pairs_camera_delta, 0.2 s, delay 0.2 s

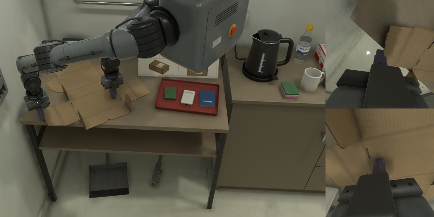R -243 -63 1799, -4 74 67, -86 32 -40, 0. L -544 36 1647, -2 73 69, 86 -34 38, 0. Base. Camera 1202, 2 -73 -68

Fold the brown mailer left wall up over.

R: position x=+0 y=+4 z=+4 rotation rx=-0.1 ry=-0.3 rz=+0.4 | L: position x=+7 y=-16 z=-8 rotation rx=+3.5 ry=+1.4 rz=-0.9 grip=+1 | base forward=+0 left=+0 turn_left=+0.0
